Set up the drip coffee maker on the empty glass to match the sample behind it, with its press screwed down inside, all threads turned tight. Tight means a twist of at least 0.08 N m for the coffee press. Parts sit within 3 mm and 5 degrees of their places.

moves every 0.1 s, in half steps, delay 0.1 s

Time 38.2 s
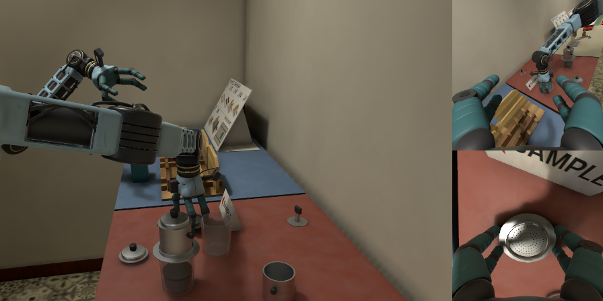C518 R475619469500600501549500413082t519451631i519549631m481550630r481451631e460539398 L427539518580530448440532426088t519552631i519448631m481448631r481552631e336572512

R500488496m500486501
R501468492i500486500
R504444483i500487500
R514418468
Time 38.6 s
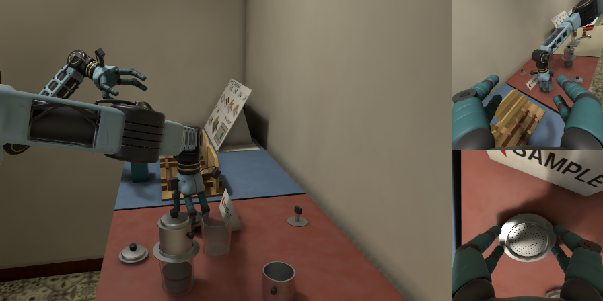C518 R476615468500600500549500413078t519453631i519547631m481548631r481452631e462537396 L427539518580530448440531426088t519552631i519448631m481448631r481552631e336572512

R523404453
R533396438
R540400427
R546420412
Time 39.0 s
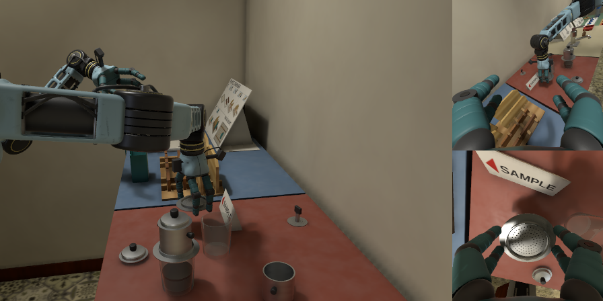C518 R481598459501600501549500413078t519453631i519547631m481548631r481452631e468528384 L427539518580530448440531426088t519552631i519448631m481448631r481552631e336572512

R553446401
R556472395
R555494397
R543512421
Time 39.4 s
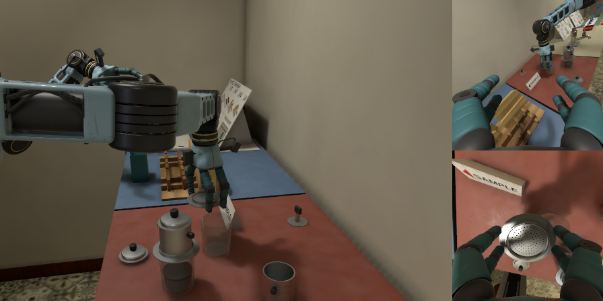C518 R490591442500600501549501413078t519453631i519547631m481548631r481452631e471525368 L427539518580530448440531426088t519552631i519448631m481448631r481552631e336572512

R526524449
R511526475
R503522490
R500514496
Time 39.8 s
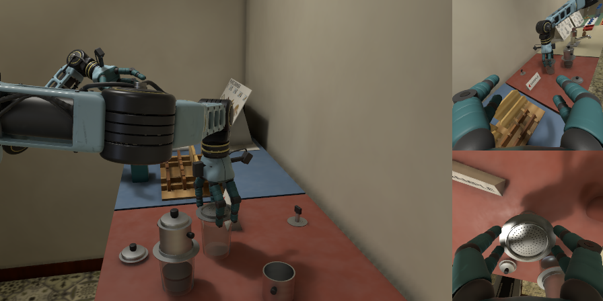C518 R494595435500600500549500413078t519453631i519547631m481548631r481452631e471526363 L427539518580530448440531426088t519552631i519448631m481448631r481552631e336572512

hold
hold
hold
hold
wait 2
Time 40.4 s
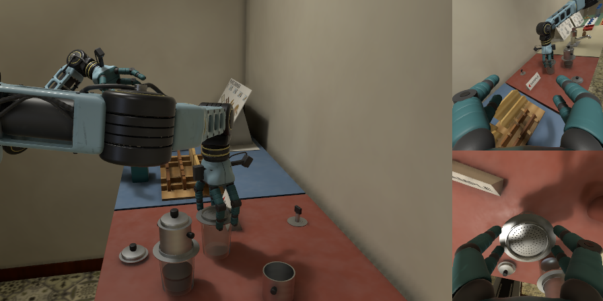C518 R494596435500600500549500413078t519453631i519547631m481548631r481452631e471527363 L427539518580530448440531426088t519552631i519448631m481448631r481552631e336572512

R500500498
R500504498
R500506498
R498508498
R498510498
R498508498
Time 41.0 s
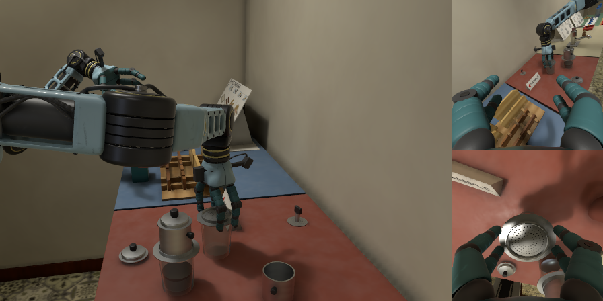C518 R494597436500600500549500413078t519453631i519547631m481548631r481452631e471527364 L427539518580530448440531426088t519552631i519448631m481448631r481552631e336572512

R498506498
hold
hold
hold
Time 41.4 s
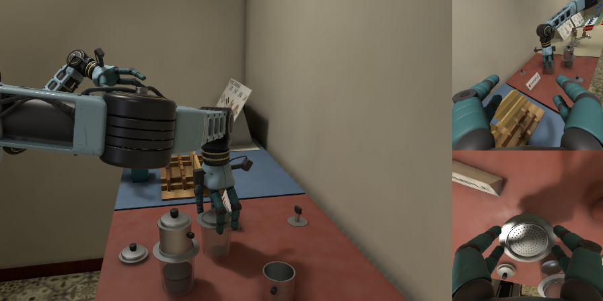C518 R494598436500600500549500413078t519453631i519547631m481548631r481452631e471528364 L427539518580530448440531426088t519552631i519448631m481448631r481552631e336572512

Rt500504500i500494500m500494500r500506500
Rt500501500i500501500m500501500r500501500
Rt500498500i500502500m500502500r500498500
Rt500496500i500504500m500504500r500496500
Rt500491500i500507500m500507500r500492500
Ri500507500
Rt500496500i500504500m500503500r500496500
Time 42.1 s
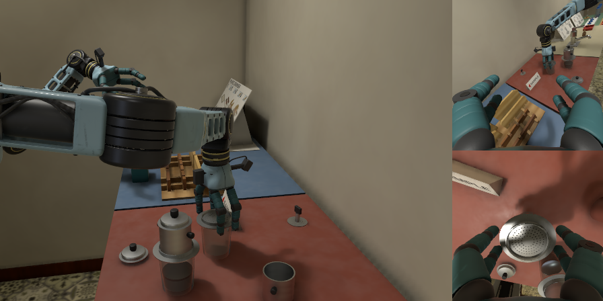C518 R494599436500600500549500413093t519445631i519554631m481555631r481445631e471528364 L427539518580530448440531426088t519552631i519448631m481448631r481552631e336572512

hold
R500494498
R500484498
R500468496t500506500i500494500m500494500r500505500
R499450494500500498500
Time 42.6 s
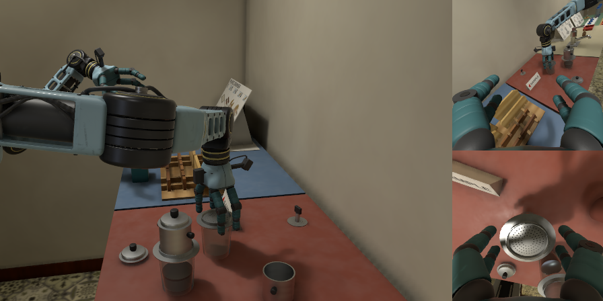C518 R494598436500600500549500413095t519444631i519556631m481556631r481444631e471527364 L427539518580530448440531426088t519552631i519448631m481448631r481552631e336572512

R506442481503498494500i500495500m500495500r500505500
R518448460509496487500t500503501i500495501m500495501r500505501
R532468430513492476500t500501500i500499500m500499500r500502500
R547494400520488467500
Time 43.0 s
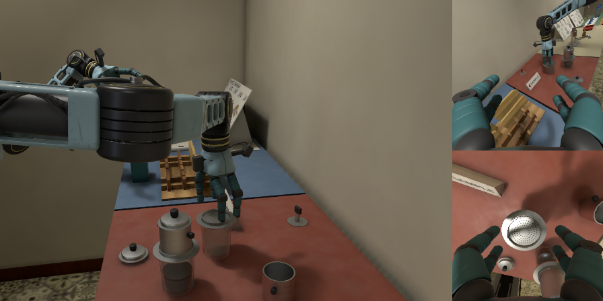C518 R495589433504600502550500413084t519450631i519550631m481550631r481449631e471524359 L427539518580530448440531426088t519552631i519448631m481448631r481552631e336572512

R555518379526484461500
R559532368529482456500i500501500m500501500
R559538366531482456500
R560540370531482458500
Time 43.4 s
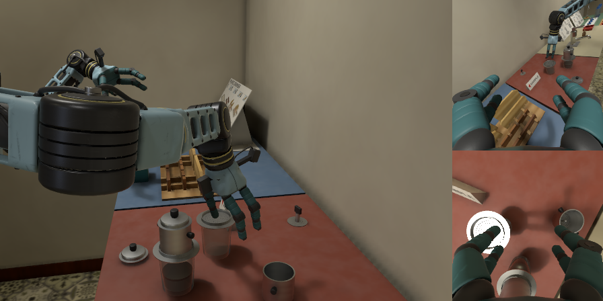C518 R507591411528594521558500419083t519450631i519550631m481550631r481450631e460525328 L427539518580530448440531426088t519552631i519448631m481448631r481552631e336572512

R551534387528486463500
R540526413521490471500
R524516445514494482500
R511508473507496491500
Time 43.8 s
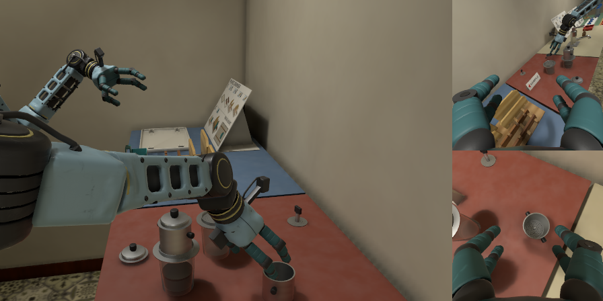C518 R516596393544582537565500424083t519450631i519550631m481550631r481450631e449525314 L427539518580530448440532426088t519552631i519448631m481448631r481552631e336572512

R503502490
hold
hold
hold
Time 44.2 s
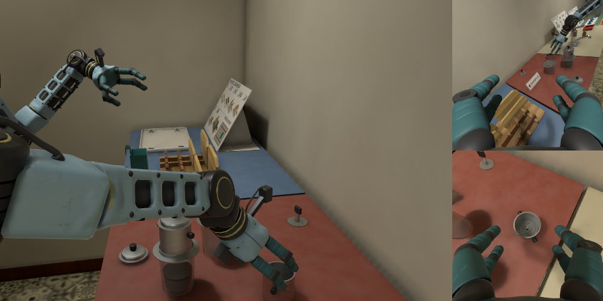C518 R517597391545580540566500425083t519450631i519550631m481550631r481450631e448524314 L427539518580530448440531426088t519552631i519448631m481448631r481552631e336572512

hold
hold
R498500502
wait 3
R502508504t500501500m500499500
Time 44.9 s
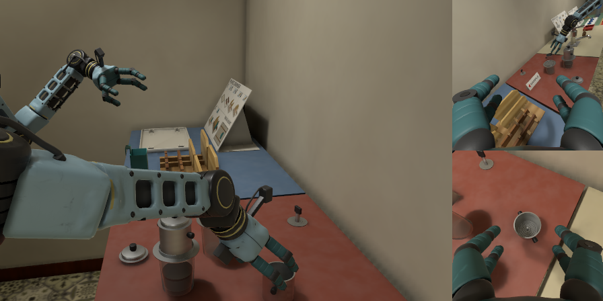C518 R517597391545580540566500425083t519450631i519550631m481550631r481450631e448524314 L427539518580530448440531426088t519552631i519448631m481448631r481552631e336572512

R507520509t500505501i500494501m500494501r500506501
R516540516t500503500i500496500m500496500r500503500
R523552524t500504500i500494500m500495500r500505500
R525556525t500499500i500501500m500501500r500499500e537518542
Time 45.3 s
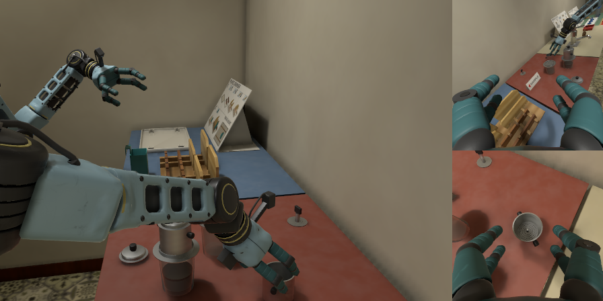C518 R520603394545580540566500425076t519454631i519546631m481546631r481454631e452527318 L427539518580530448440531426088t519552631i519448631m481448631r481552631e336572512

R523552524t500504500i500495500m500495500r500505500
R518540516t500505500r500504500
R512528513t500504500i500496500m500496500
R507516507t500505500i500496500m500496500r500504500
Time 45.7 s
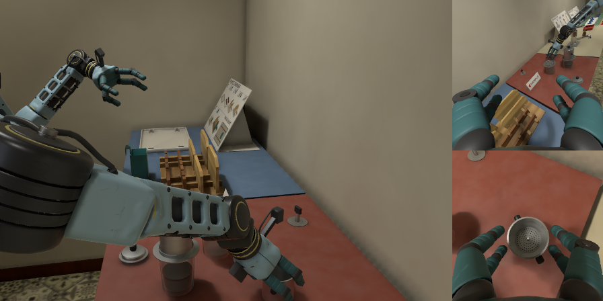C518 R524611397545580540566500425069t519458631i519543631m481543631r481457631e456529323 L428539518580530448440531426088t519552631i519448631m481448631r481552631e336572512

R502508502t500505500i500496500m500496500r500504500
R500504500i500496500m500496500r500504500
Rt500505500i500496500m500495500r500504500
Rt500505500i500495500m500495500r500505500
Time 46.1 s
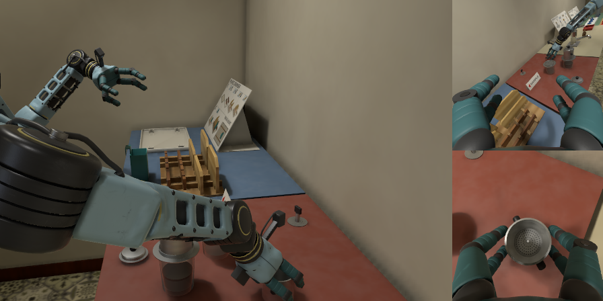C518 R524613398545580540566500425059t519463631i519538631m481538631r481462631e457530325 L427539518580530448440531426088t519552631i519448631m481448631r481552631e336572512

Rt500505500m500495500
Rt500505500i500495500m500495500r500505500
Rt499500500i500495500m500500499r500505500
Ri500500499r500505500
Rt500503499i500497499m500496499r500503499
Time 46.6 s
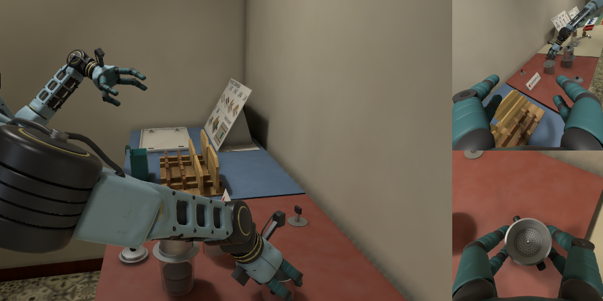C518 R524613398545580540566500425052t518466631i519535632m481536631r481466632e457530325 L427539518580530448440531426088t519552631i519448631m481448631r481552631e336572512

Rt500507499i500492499m500490499r500507499
Rt500510498i500486498m500485498r500513497
R498496500i500485497m500485498r500514497
R498492500i500486498
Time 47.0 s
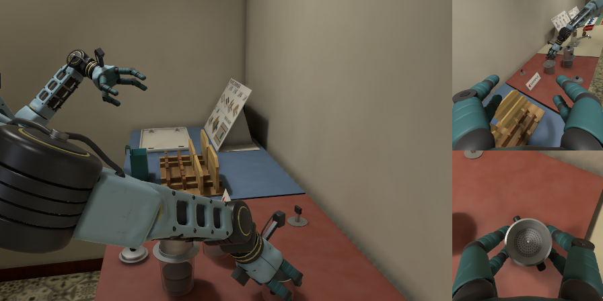C518 R524613398545580540566500425049t518468631i519533631m481535631r481467631e457530325 L427539518580530448440531426088t519552631i519448631m481448631r481552631e336572512

R498482500
R496470500
R487448512500496500500
R477428525500492500500
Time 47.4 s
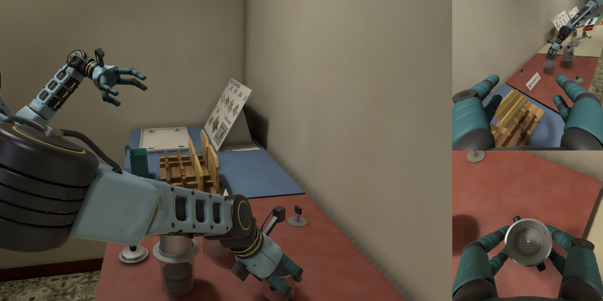C518 R524609398545580540566500425048t518468631i519533631m481534631r481468631e457530324 L428539518580530448440531426088t519552631i519448631m481448631r481552631e336572512

R461410543500486500500
R448400558500482500500
R440398571500480500500
R434406578500478500500
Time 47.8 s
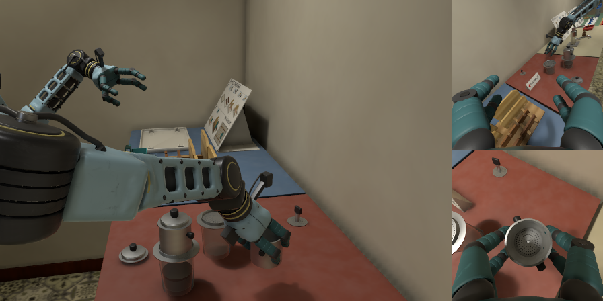C518 R516592408541580544573500432048t518468631i519533631m481534631r481468631e455525321 L427539518580530448440531426088t519552631i519448631m481448631r481552631e336572512

R427428585500478500500e518482520
R420454592500476500500
R417478598502478500500
R418496594502480502500
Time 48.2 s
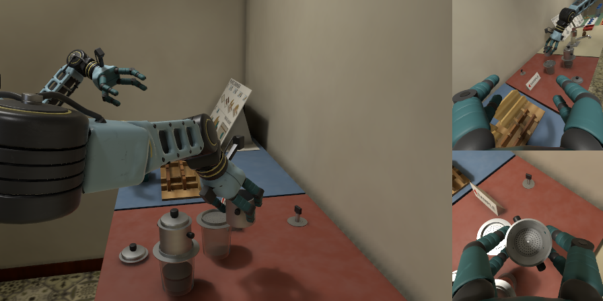C518 R503582424535580549582499442048t518468631i519533631m481534631r481468631e459523326 L427539518580530448440531426088t519552631i519448631m481448631r481552631e336572512

R434510576500484502500
R454522552500488500500
R475526525
R489522509
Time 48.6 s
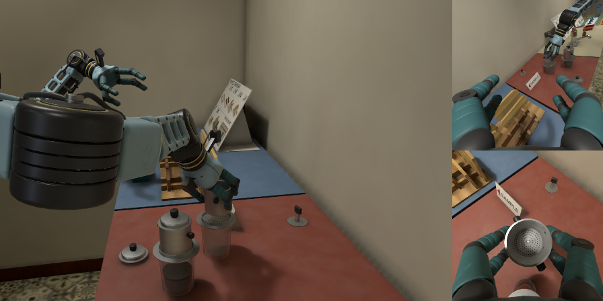C518 R494585435531580551586499449048t518468631i519533631m481534631r481468631e463525333 L427539518580530448440531426088t519552631i519448631m481448631r481552631e336572512

R496514500
hold
hold
R498498498
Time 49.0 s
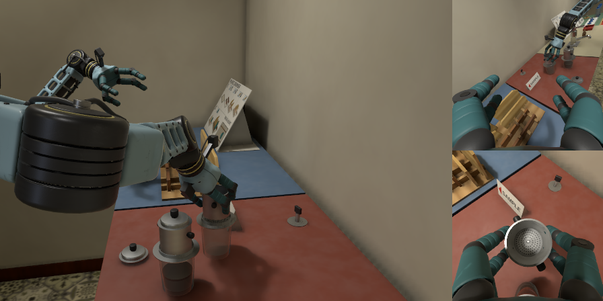C518 R493587435531580552586500449048t518468631i519533631m481534631r481468631e463526333 L427539518580530448440531426088t519552631i519448631m481448631r481552631e336572512

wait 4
R500498496
hold
hold
hold
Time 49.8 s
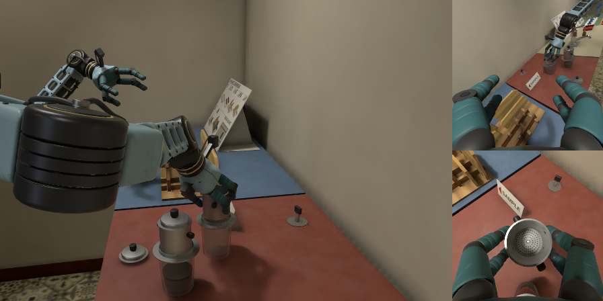C518 R493587435531580552586500449048t518468631i519533631m481534631r481468631e463526333 L427539518580530448440531426088t519552631i519448631m481448631r481552631e336572512

hold
R498500500498500502500
R496500502
R496502502496500504500
R496504502496500502500
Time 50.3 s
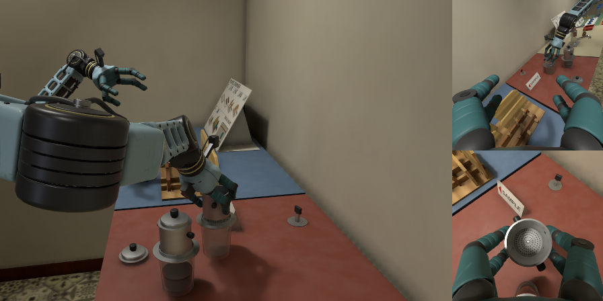C518 R493587435530581551586500449048t518468631i519533631m481534631r481468631e463526333 L427539518580530448440531426088t519552631i519448631m481448631r481552631e336572512

R498506500496500502500
R498510500
R498510498
R498510498
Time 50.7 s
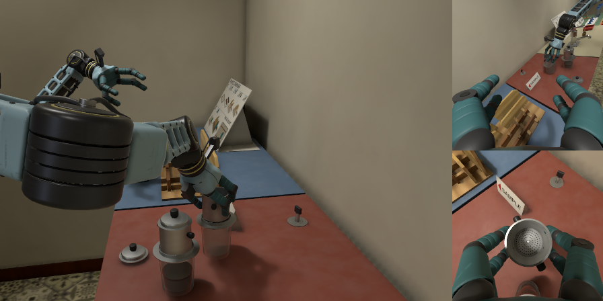C518 R493589435529582549586500449048t518468631i519533631m481534631r481468631e464526335 L427539518580530448440531426088t519552631i519448631m481448631r481552631e336572512

R498506498
hold
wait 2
Rt500504499i500493499m500493499r500507499
Rt500499500i500499500m500499500r500499500
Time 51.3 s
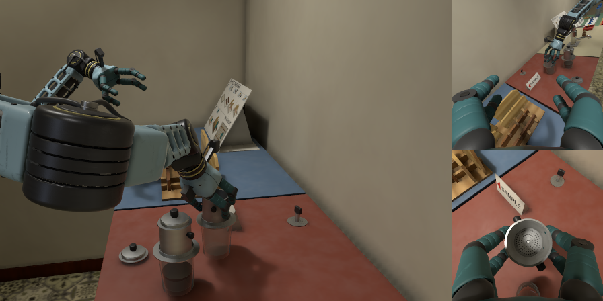C518 R493590435529582549586500449049t518468631i519533631m481535631r481467631e464527335 L427539518580530448440531426088t519552631i519448631m481448631r481552631e336572512

Rt500498500i500502500m500502500r500498500
Rt500496500i500504500m500504500r500496500
Rt500489500i500511500m500511500r500490500
Rt500483500i500516500m500516500r500484500
Rt500487500i500512500m500511500r500487500
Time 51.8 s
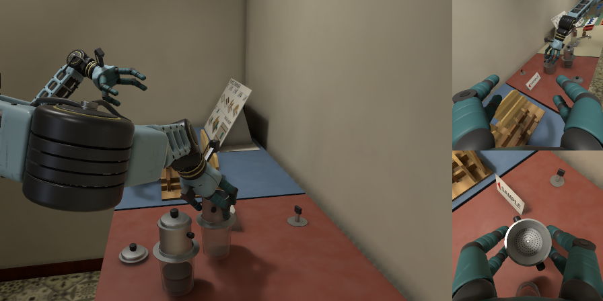C518 R493590435529582549586500449063t518460631i519540631m481541631r481461631e464527335 L427539518580530448440531426088t519552631i519448631m481448631r481552631e336572512

Rt500494500r500493500
Rm500501500
hold
R498496498
R495492494
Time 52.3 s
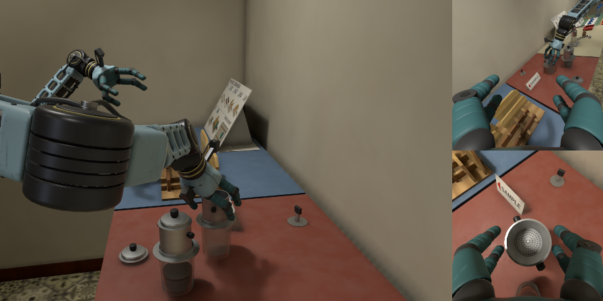C518 R493590435529582549586500449081t518451631i519549631m481549631r481451631e464527335 L427539518580530448440531426088t519552631i519448631m481448631r481552631e336572512

R493482489
R490470483
R485454476
R482440470
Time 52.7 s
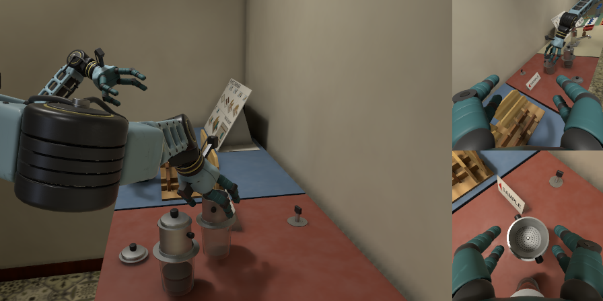C518 R492585433529582549586500449081t518451631i519549631m481549631r481451631e462525332 L427539518580530448440531426088t519552631i519448631m481448631r481552631e336572512

R487430461502500500500
R501424456504502498500
R522420449509504495500
R548418444515506490500
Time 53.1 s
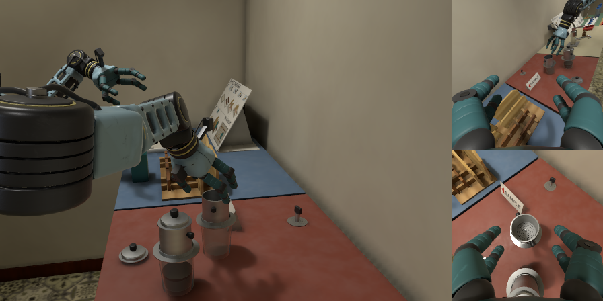C518 R492572426531580551585500448081t518451631i519549631m481549631r481451631e457521323 L427539518580530448440531426088t519552631i519448631m481448631r481552631e336572512

R566418440519508488500
R575418437520510486500
R576418439520512486500
R574420441520510484500
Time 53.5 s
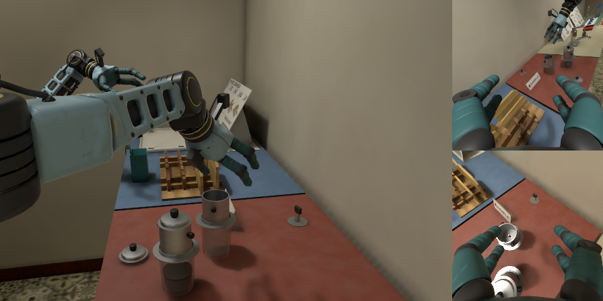C518 R504558415540571558582500443081t518451631i519549631m481549631r481451631e449520314 L427539518580530448440531426088t519552631i519448631m481448631r481552631e337572512

R565430448518510486500
R548448460515506488500
R529468474509504493500
hold
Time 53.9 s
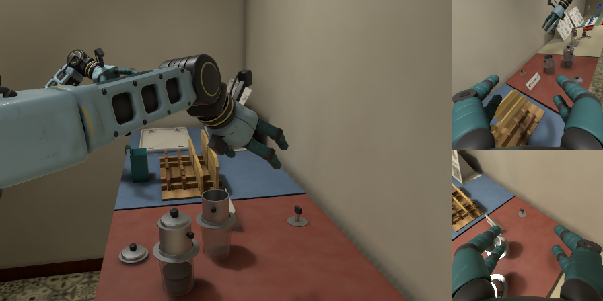C518 R514548408547562563580500440082t518451631i519549631m481549631r481451631e445519311 L427539518580530448440531426088t519552631i519448631m481448631r481552631e337572512

R504494496
hold
R498498500
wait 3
R496500500
hold
hold
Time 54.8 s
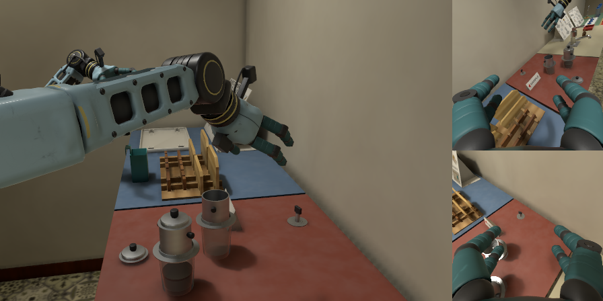C518 R515547407548561563580500440082t518451631i519549631m481549631r481451631e444519311 L427539518580530448440531426088t519552631i519448631m481448631r481552631e337572512

hold
R498494500 L498494498
R498482500e502482502 L498484498e500484500
R498470500e502470502 L498472498e500472500
R498466498e500464500 L496468500e500466498
Re500476500 L496478500
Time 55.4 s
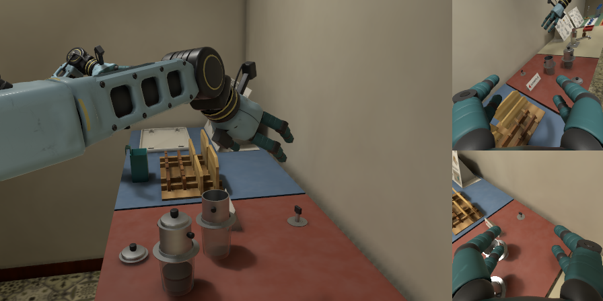C518 R515544408548561563580500440082t518451631i519549631m481549631r481451631e445515311 L428535518580530448440531426088t519552631i519448631m481448631r481552631e336568512

R498490498
hold
hold
hold
